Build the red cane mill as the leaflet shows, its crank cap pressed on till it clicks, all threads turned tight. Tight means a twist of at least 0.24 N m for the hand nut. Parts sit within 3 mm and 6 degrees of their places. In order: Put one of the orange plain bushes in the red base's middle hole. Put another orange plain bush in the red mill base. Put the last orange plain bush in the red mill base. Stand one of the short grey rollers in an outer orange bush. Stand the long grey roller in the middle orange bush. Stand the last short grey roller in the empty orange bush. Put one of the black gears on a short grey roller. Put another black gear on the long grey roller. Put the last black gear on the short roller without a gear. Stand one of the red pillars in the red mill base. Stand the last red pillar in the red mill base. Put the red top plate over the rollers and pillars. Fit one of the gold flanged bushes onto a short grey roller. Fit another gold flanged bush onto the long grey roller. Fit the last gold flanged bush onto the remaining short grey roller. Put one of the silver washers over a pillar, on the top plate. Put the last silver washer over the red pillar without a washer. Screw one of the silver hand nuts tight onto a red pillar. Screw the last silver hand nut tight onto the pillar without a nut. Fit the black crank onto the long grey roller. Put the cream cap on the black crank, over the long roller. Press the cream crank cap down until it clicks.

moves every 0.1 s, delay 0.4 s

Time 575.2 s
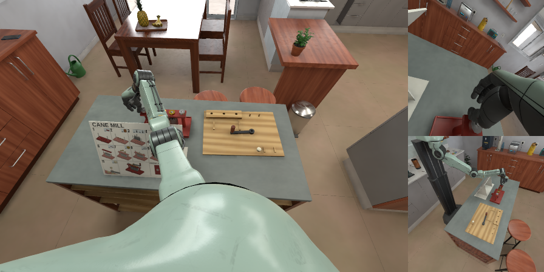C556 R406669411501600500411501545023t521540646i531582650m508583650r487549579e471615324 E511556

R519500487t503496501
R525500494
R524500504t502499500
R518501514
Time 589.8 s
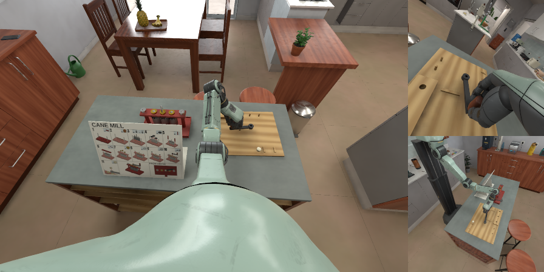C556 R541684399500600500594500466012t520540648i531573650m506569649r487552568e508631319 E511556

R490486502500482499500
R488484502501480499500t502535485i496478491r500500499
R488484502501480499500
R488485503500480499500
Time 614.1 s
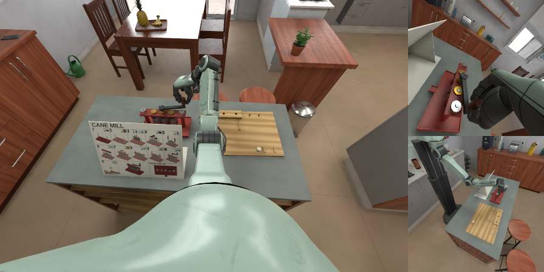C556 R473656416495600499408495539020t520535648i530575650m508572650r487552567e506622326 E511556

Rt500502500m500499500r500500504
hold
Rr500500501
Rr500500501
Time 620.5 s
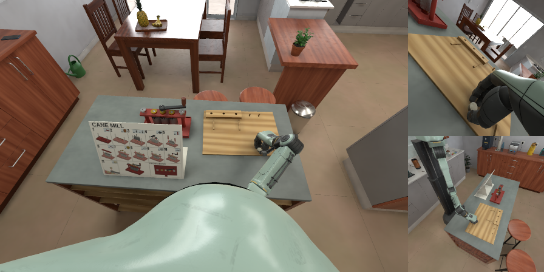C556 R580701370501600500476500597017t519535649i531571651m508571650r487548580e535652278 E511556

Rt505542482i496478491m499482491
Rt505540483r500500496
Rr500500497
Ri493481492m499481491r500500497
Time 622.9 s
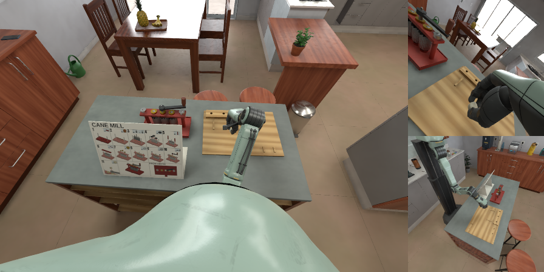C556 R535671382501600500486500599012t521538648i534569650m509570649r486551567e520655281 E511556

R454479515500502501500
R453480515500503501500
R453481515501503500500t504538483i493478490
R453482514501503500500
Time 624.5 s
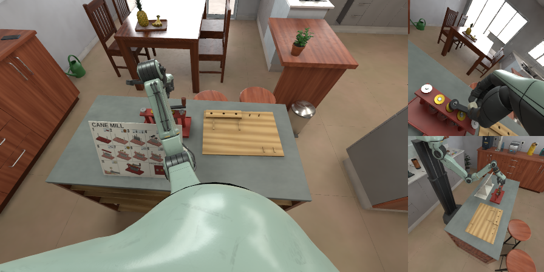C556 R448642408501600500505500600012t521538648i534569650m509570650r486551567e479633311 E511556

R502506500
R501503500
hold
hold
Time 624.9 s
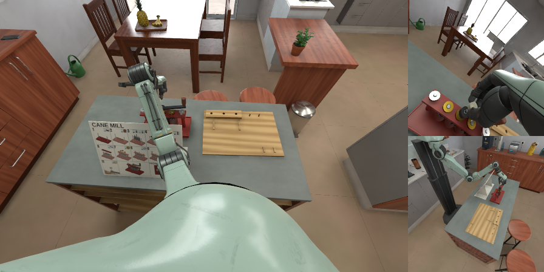C556 R443648409501600500505500600012t521538648i534569650m509570650r486551567e477633311 E511556

R500500500
hold
hold
hold
R502500500504500500500
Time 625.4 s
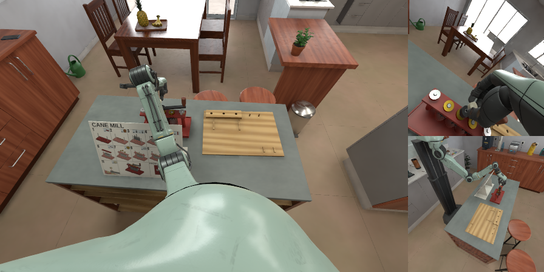C556 R443649409500600500505500600012t521538648i534569650m509570650r486551567e477633310 E511556

R503502500507500500500
R503505499505500500500
R501506500
R500511500
R500514500
R500511500
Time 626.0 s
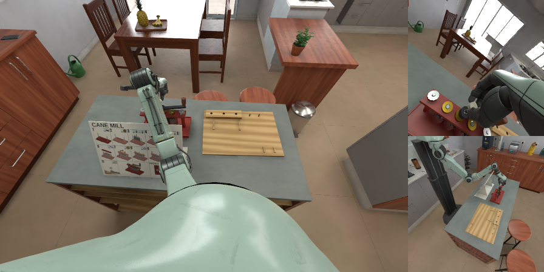C556 R444649410500600505505495600012t521538648i534569650m509570650r486551567e478636308 E511556

R500505500
R501503500
R501503500
R500504500
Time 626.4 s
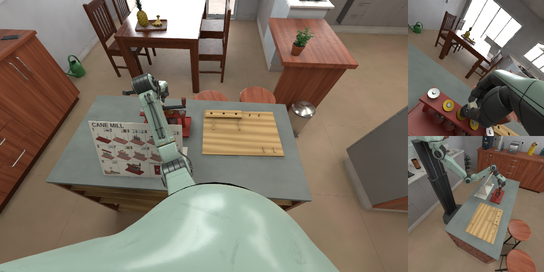C556 R444654409500600507505493600012t521538648i534569650m509570650r486551567e479638305 E511556

R500504500
R500503500
R500503500
Rt506538483i493477489
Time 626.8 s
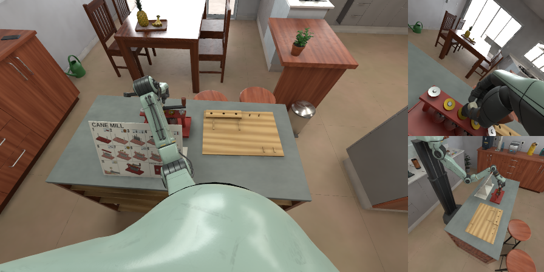C556 R444656410500600507505493600012t521538648i534569650m509570650r486551567e479639305 E511556

hold
hold
Rt503522493i492489496m498489495
Rt500501500i499501501m500498500
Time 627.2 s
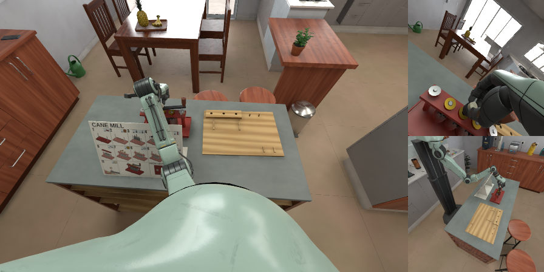C556 R444658410500600507505493600012t521538648i534568650m509570650r486551567e479639304 E511556

Rt500499500i499503501m501500500
Rt500499500i500502500
Rm500500499
Rt500500499i500501499m500501499
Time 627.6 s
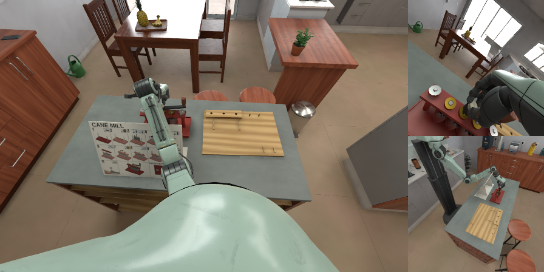C556 R444658410500600507505493600010t521538648i537565649m508570650r486551567e479639304 E511556

Rt500497499i500504499m500504499
Rt499497500i498509500m500505500r500498505
Ri495509501m499505500r501499506
Rt499501501i496504501m499501500r501500508
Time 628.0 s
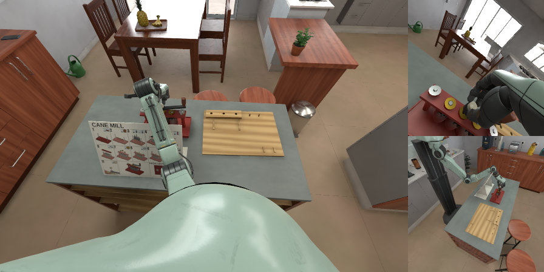C556 R444658410500600507505493600016t521536649i537568650m509572650r486551567e479639304 E511556

R500497500t499503500i497500500r500499507
R500492500
R500491499i499499500r500499503
R500495499
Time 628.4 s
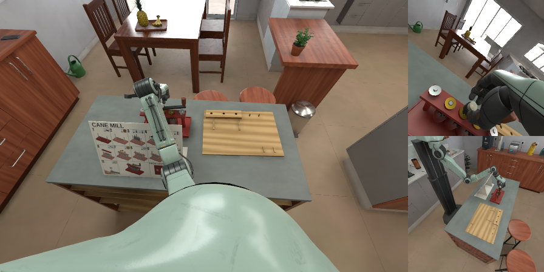C556 R444658410500600507505493600026t520533649i533578650m509577650r486550572e479639304 E511556

R500498500t500501500
hold
hold
Rt500502500i499497500m500497500r500500501
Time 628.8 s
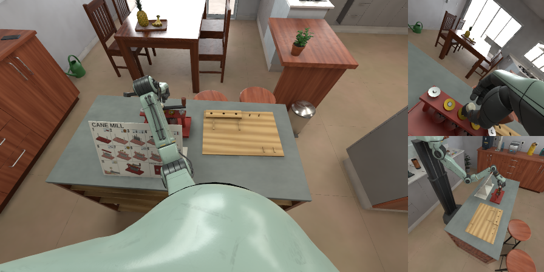C556 R444655409500600507505493600022t520535649i531577650m508576650r486549579e479638305 E511556

Rt500504500i499495500m500496500
R500500500t500504500i500495500m500495500
Rt500504500i500495500m500495500
Rt500504500i500495500m500495500
Rt499504500i500495500m500495500
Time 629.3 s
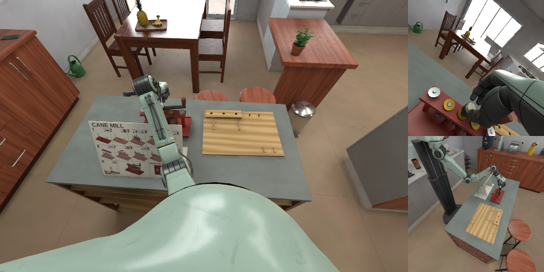C556 R444655410500600507505493600019t520537649i531575650m508575650r487549580e479638305 E511556

Rt499504500i500495500m500495500
Rt500504500i500494500m499500500
Rt501505499i499498499m499498499r500500499
Rt501505498i499499498m500497498r500500498
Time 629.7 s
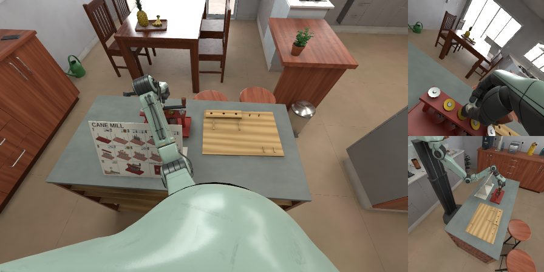C556 R444655410500600507505493600007t520542649i531568650m508568650r487549580e479638305 E511556

R500501500t501506498i499497499m500495499r500500497
Rr500500497
R500503500
R500505500t500503499i500498499
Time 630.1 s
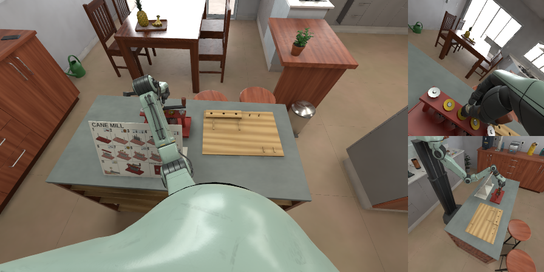C556 R444655410500600507505493600000t520546648i530563650m508566649r487549579e479638305 E511556

R500508500
R500512500
R500515500
R500518500
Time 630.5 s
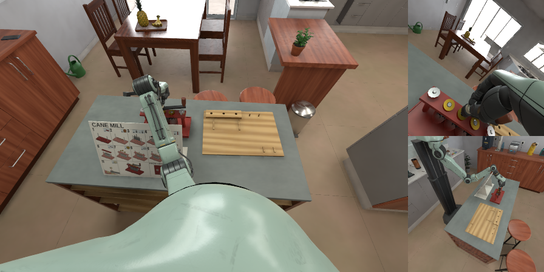C556 R444655410500600507505493600000t520548648i530562650m508562649r487549576e479638305 E511556

R500519500
hold
R500517501
R500512501
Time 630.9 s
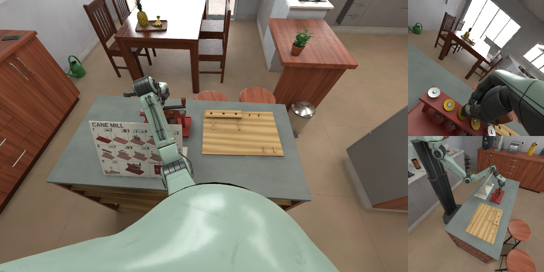C556 R443655411500600508505492600000t520548647i530562649m508562648r487549576e479639306 E511556

R500508500
R500503500
R500500500
hold
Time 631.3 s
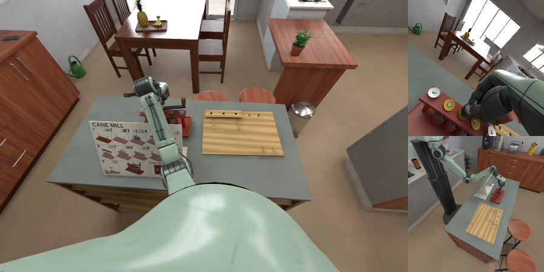C556 R443655411500600508505492600000t520548647i531563650m508562648r487549576e479638306 E511556

hold
hold
Rt500499500i500502500m500503500r500500501
Rt500492501i501509501m501510501r500500502
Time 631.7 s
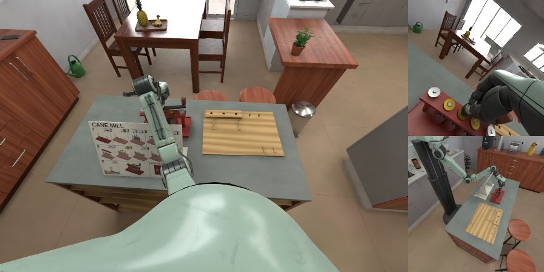C556 R444655410500600507505493600000t520549647i530562649m508562649r487549576e479638305 E511556

Rt499486501i501513500m501515501r500500503
Rt500486501i500513500m500512501
Rr500500502
Rt500497500
Rm500501500
hold
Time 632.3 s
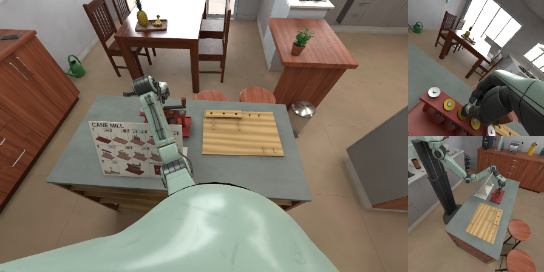C556 R444655410500600507505493600015t519539648i531572650m508574649r487549579e479638305 E511556

R500502500
R500505500
R500506500
R500505500
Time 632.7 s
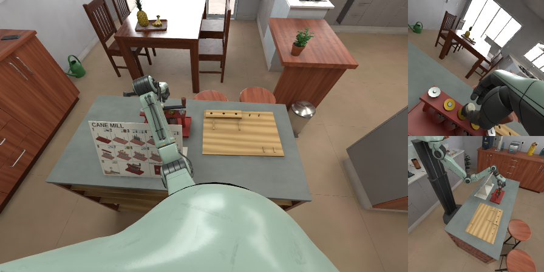C556 R444655410500600507505493600025t519534648i531578650m508578650r487549580e479638305 E511556

R501503500
hold
hold
hold
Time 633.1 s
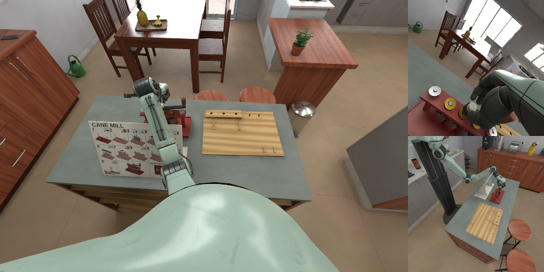C556 R444657410500600507505493600026t519534648i531578650m508578650r487549580e479639304 E511556

Rt500502500i500498500m500497500
R500501500t500504500i500496500m500495500
Rm500495500
Rt500504500i500496500m500495500
Rt500498500i500496500m500495500
Ri500501500m500495500
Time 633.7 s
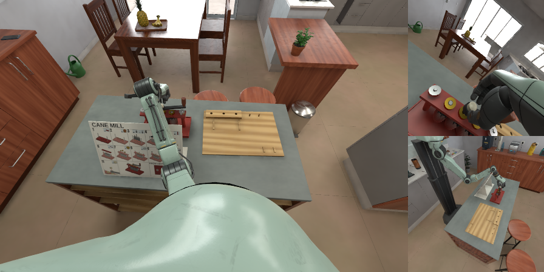C556 R444658410500600507505493600025t519534648i531578650m508578650r487549580e479639304 E511556

Rt501513496i499495498m500495497r500500498
Rt503529491i498489496m499490495r500500496
Rt503530490i498488496m499490494
Rt503527491i498487496m499489494r500500496
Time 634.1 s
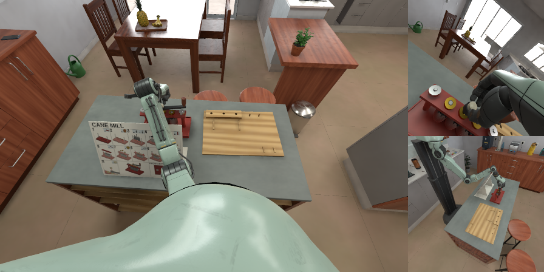C556 R444658410500600507505493600018t519536649i531574650m508572650r487549580e479639304 E511556

Rm500488494r500500497
Ri498486495r500500497
Rm500489495r500501497
R499501500
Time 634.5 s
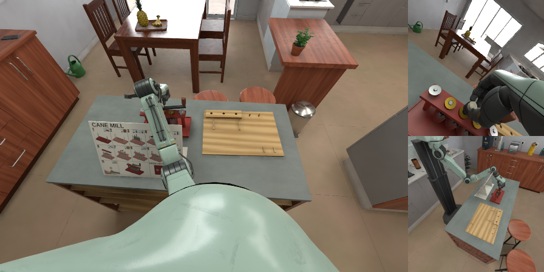C556 R444658410500600507505493600013t519539648i531573650m507570649r487549576e479639304 E511556

Rr500501497
Rt503527490i497485495r500501497
R500500500t504531488i496483494m499487494r500501497
R500499500t505534485i496481493m499485493r500501498
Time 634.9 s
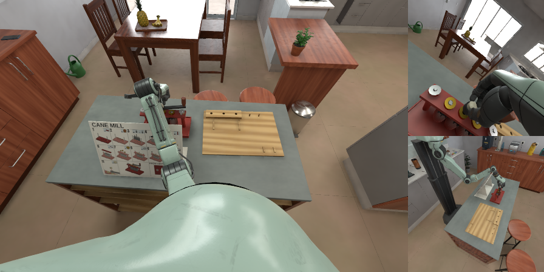C556 R444658410500600507505493600013t519540648i531573650m508569649r487550572e479639304 E511556

R500498501
Rt503527489i498484494m499488494r500501499
Rt503526490
Rt504530487i497483493m499487493
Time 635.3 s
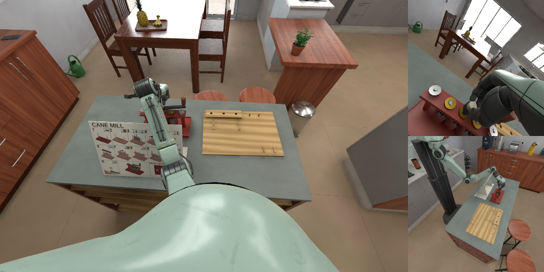C556 R444658410500600507505493600012t519540648i531574650m508569649r486551568e479639304 E511556

Rt504533485i496481492m500487493
R499498500t505535484i496480492m500486493
R499496500t505537484i496478492m499485493
R499496500t505534486
R500499501t504524490i497485495
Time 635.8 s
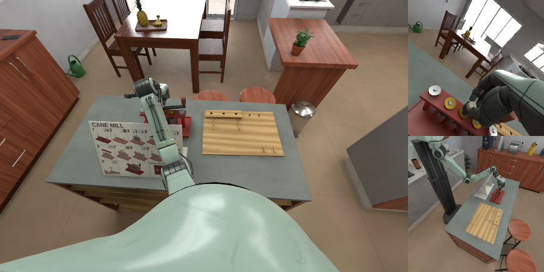C556 R444657410500600507505493600011t520540648i532573650m507568648r486552567e479639304 E511556

Rt504524489i496484494r500500501
R500502501m500493496
R500504501t505526487i496484493
R500505501i497483493m500492496
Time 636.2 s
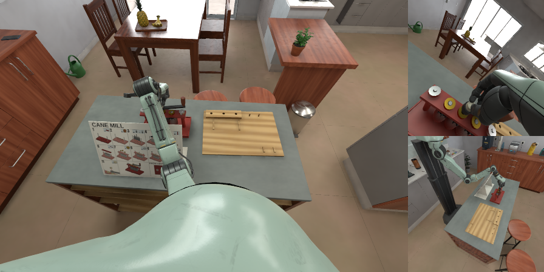C556 R444656410500600507505493600000t519550645i532569649m506559645r486552567e479639305 E511556

R500506501t506527487
Rt506527486
Rr500500499
hold
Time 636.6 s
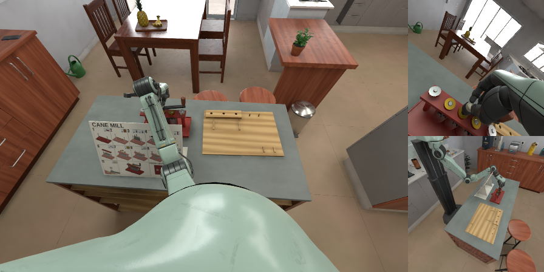C556 R444656410500600507505493600000t518550645i530569649m506559645r486552568e479639305 E511556

hold
Rt505524489i496484493m501494496r500499501
Rt503511496i498492497m501502500r500498505
Rt501493502i499502500m501513504r500497508
Rt501486503i500507500m501516504r500499506
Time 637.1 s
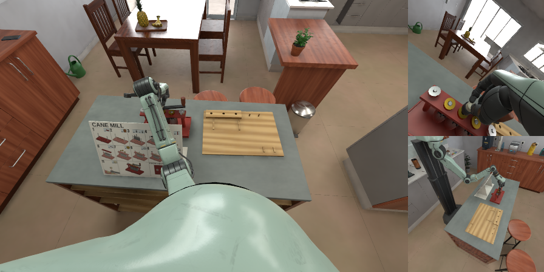C556 R444656410500600508505492600000t519551645i531569649m506558645r486552567e479639305 E511556

Rt501484503i500507500m501514503r500499507
Rt502485503i500506501m501509502r500499505
Rt502488503i500502501m500502501
Rt502494501
